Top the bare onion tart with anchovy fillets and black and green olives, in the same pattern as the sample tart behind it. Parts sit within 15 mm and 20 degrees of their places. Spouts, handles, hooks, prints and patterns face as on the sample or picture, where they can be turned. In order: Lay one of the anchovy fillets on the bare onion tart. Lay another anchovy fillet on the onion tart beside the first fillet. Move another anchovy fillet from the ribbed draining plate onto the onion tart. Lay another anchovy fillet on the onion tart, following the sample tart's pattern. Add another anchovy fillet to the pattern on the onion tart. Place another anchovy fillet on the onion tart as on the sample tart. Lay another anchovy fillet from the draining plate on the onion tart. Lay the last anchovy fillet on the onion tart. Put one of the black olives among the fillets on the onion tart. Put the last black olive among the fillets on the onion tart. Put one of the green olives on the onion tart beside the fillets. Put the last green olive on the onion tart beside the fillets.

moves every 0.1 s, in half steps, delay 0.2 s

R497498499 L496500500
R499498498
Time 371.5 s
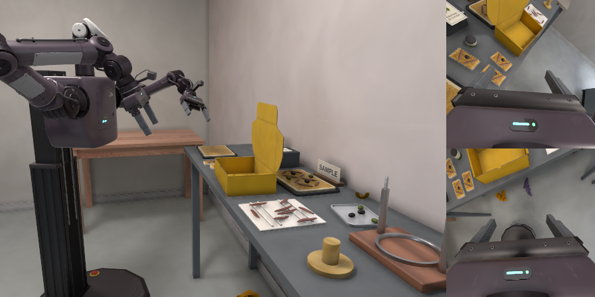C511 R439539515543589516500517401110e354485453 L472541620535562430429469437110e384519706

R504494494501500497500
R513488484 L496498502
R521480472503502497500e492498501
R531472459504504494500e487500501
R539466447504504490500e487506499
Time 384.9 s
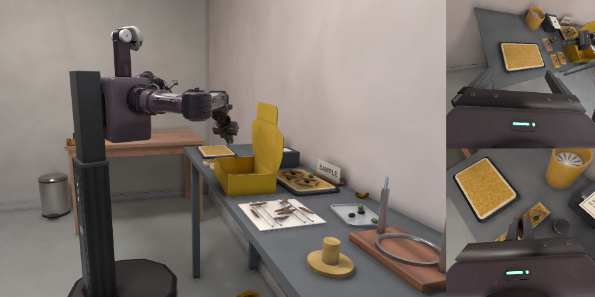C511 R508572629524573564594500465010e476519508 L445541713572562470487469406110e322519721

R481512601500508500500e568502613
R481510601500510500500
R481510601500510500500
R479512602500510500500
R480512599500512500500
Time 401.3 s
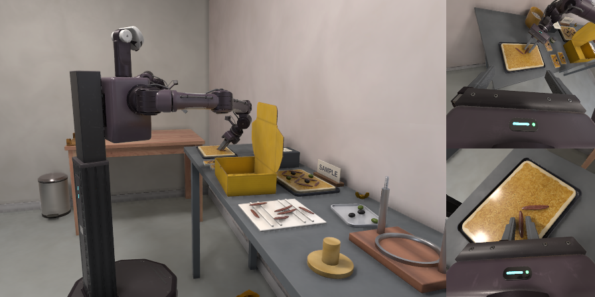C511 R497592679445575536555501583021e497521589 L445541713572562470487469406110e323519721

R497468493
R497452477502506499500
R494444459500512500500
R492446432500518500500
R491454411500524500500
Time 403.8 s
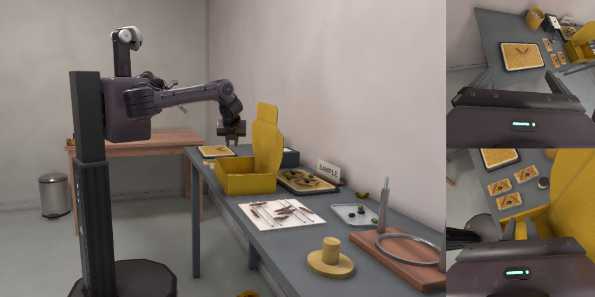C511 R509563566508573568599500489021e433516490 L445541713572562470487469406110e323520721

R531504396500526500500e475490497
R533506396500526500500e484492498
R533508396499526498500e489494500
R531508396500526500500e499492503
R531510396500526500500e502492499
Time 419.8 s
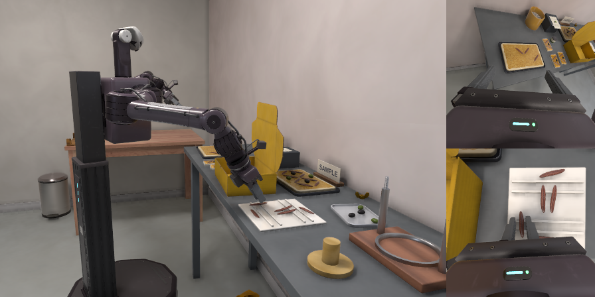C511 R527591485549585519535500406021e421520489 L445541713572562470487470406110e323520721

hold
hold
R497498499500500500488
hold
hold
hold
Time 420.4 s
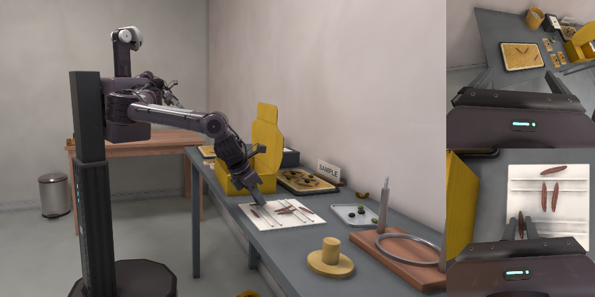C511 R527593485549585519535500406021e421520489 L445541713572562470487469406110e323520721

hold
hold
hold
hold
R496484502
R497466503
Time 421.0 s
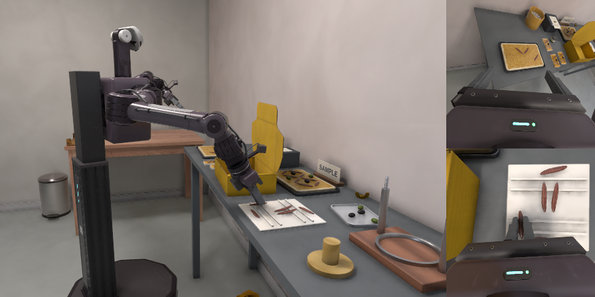C511 R527593485549585519535500406010e422520489 L445541713572562470487469406110e323520721

R497446508
R492432518502498499500e489488500
R487426542506492500500e487492501
R482426568510488498500e480494499
R477440587512486497500e479506502
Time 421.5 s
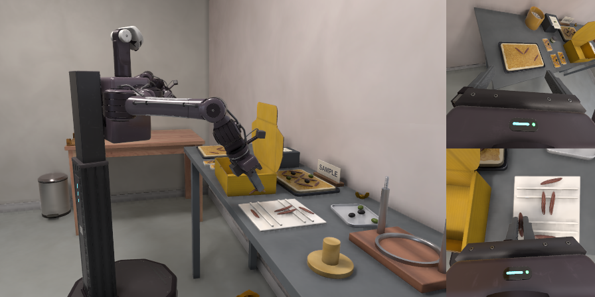C511 R526580489549585520537501407010e420517489 L445541713572562470487469406110e323519721

R476454599514484497500
R475466603514482497500
R476472605514482497500
R476476605513484499500e496520502
R476478605513484499500e502522499
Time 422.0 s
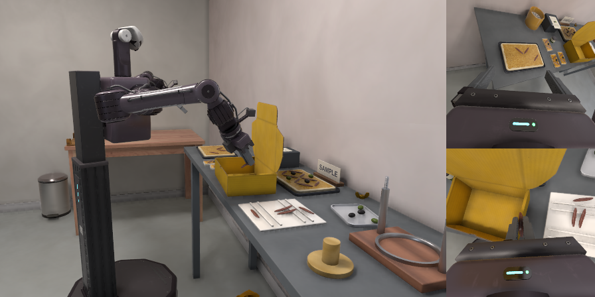C511 R520567515547580537550510414010e414518490 L445541713572562470487469406110e322519721

R478484609513482499500e508518499
R480488608511482500500e515518500
R480492608508484499500e523518497
R481494607508484499500e527512497
R481496607509482501500e540508497
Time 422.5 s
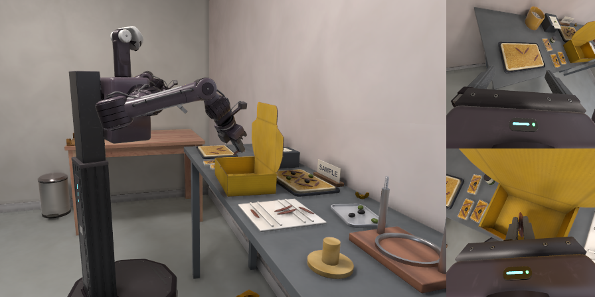C511 R515562545540575552563518424010e415524490 L445541713572562470487469406110e323519721

R481500607509482501500e549510497
R481504607506482500500e556504499
R484506608504480498500e565498501
R484508608504478498500e578494505
R484510608504478500500e584490511
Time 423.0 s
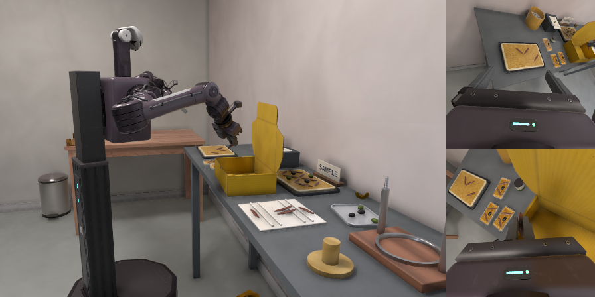C511 R510563575530572562575523438010e426526490 L445541713572562470487469406110e322519721

R483512606502478499500e592484518
R483514606501476497500e602482527
R485514606501474497500
R485514606499472498500
R486516607499470498500
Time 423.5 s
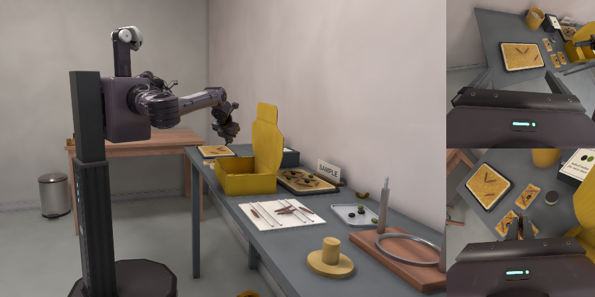C511 R506567606516571569587523456010e451523494 L445541713572562470487469406110e323519721

R485518606499468498500
R484516604498466496500
R484514604498466494500
R485516601498464494500e579484602
R485514595498462494500
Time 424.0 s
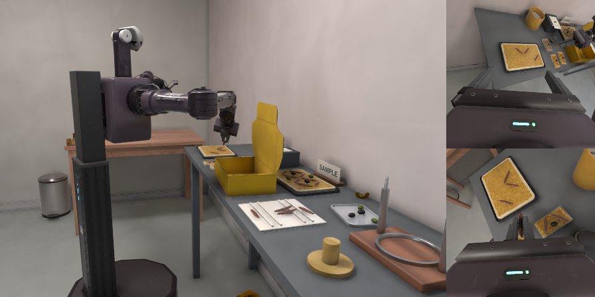C511 R502572636496572570597520485010e480518513 L445541713572562470487469406110e322519721

R485512590500464494500
R486512586500464494500
R486510581499464492500
R486508577499464492500
R487508573499464492500
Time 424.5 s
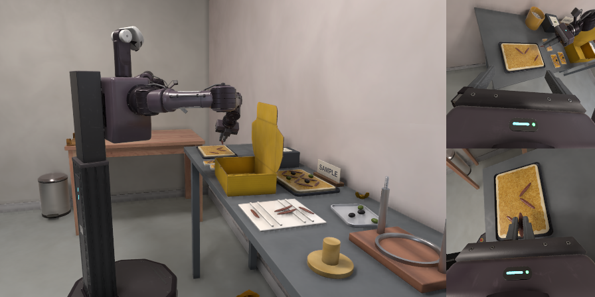C511 R499576662476574563597515519010e497515542 L445541713572562470487469406110e322519721

R487508568499464492500
R488506565501464491500
R489504563501464493500
R488504561501464493500
R489506558501464491500
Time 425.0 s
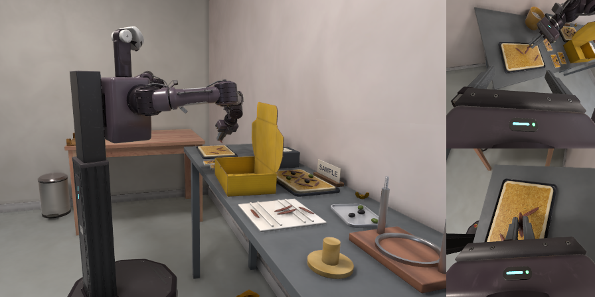C511 R495578683461577551585508552010e500512571 L445541713572562470487469406110e322519721

R489510557501464491500
R489516557503464492500
R492526549504468494500
R494534539504476494500
R495536524503484497500
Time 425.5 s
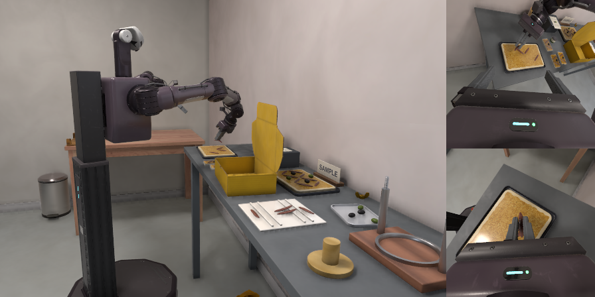C511 R492582700451579536562502579010e490508602 L445541714572562470487469406110e322519721

R497532508
R499524498
R500516496501500497511
hold
hold
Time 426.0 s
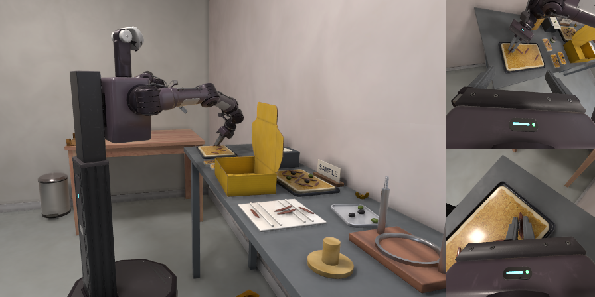C511 R492591705449580532553500585010e481515615 L445541713572562470487469406110e322519721

hold
hold
hold
hold
R498498494
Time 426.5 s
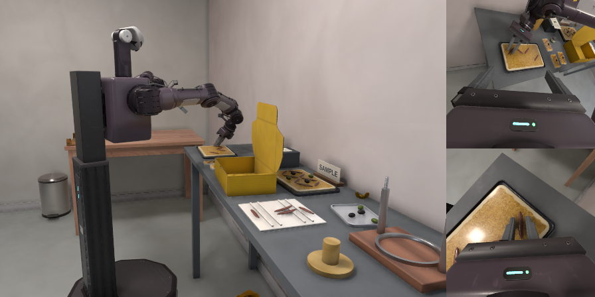C511 R492592705449580532553500585021e481516615 L445541713572562470487469406110e322519721

R499498492
R498498490
hold
hold
R498500496
hold
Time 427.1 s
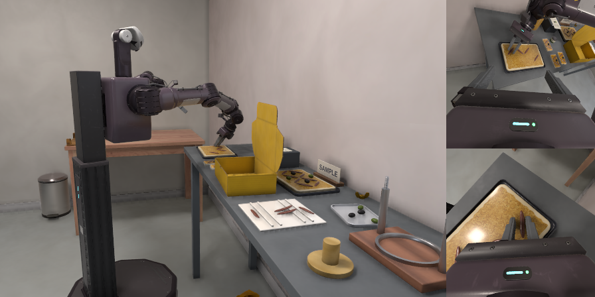C511 R492591704449580532553500585021e482515614 L445541713572562470487469406110e322519721

R498488496
R498472494
R502460478501506502500
R507452458501512502500
R510456431501518502500
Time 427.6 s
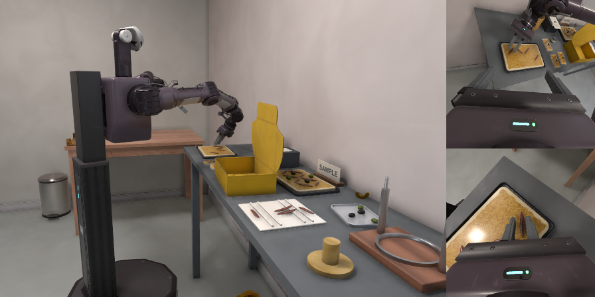C511 R491588704449580532553500585021e482513614 L445541714572562470487469406110e322519721

R514468408503524501500
R517478394503530501500
R515486390503530501500
R514488393503530501500
R515488394501532502500
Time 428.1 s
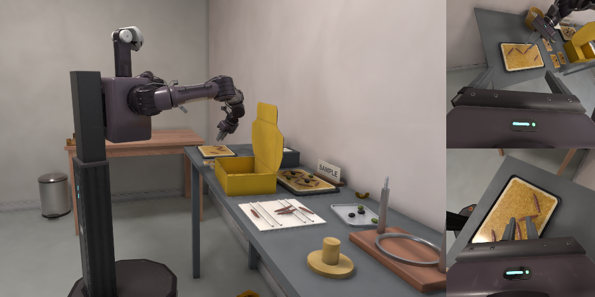C511 R496579681458579544571499570021e498507582 L445541713572562470487469406110e322519721

R517488394501532502500
R519486393500532500500
R518486391502532499500
R519484393503532501500
R520484392501532502500
